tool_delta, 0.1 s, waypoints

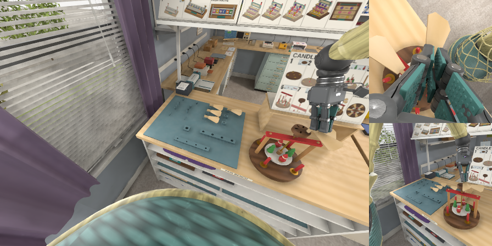R 499 351 320, 12 87 -48, -97 -1 -26, 4. Camera 660, 0 72 69, 100 0 0

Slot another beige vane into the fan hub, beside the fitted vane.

R497499504498499500496
